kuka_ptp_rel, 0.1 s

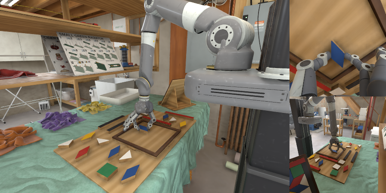R joints 19 56 3 119 -5 5 -55, 474 -106 839, 4 3 -100, 77 64 5, 38, tips 0 -32 176, 30 115 164, 0 30 178, -30 115 164. Torso joints 931. Base. Camera 37 599 1259, 50 -83 -26, -86 -51 -2

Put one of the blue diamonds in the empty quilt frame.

PTP_REL {A1 0.00, A2 0.11, A3 0.00, A4 -0.06, A5 0.00, A6 -0.06, A7 0.02}
GRIP(35.5)
SET_middle({middle_x 0.0, middle_y 1.1, middle_z 0.6})
